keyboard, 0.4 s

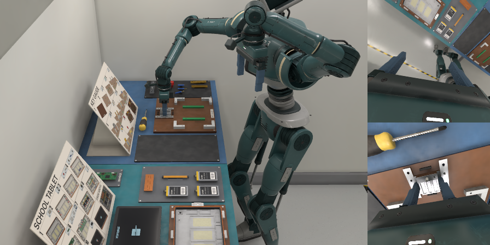R -99 1082 1843, 0 100 0, 0 0 100, 47. L 202 588 1192, 0 100 0, -34 0 94, 110. Base. Camera 1109, 0 53 85, 100 0 0

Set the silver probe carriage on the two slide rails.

R> f1 z15
